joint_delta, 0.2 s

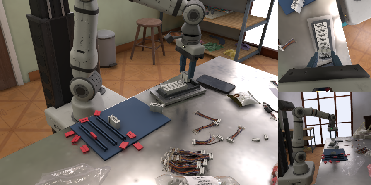R joints -31 2 105 0 73 -38, 412 217 835, 0 1 -100, -94 35 1, 43. Torso joints 158. Camera 871 -530 1271, -58 62 -52, 72 69 1

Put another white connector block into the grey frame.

R495508500500493469491
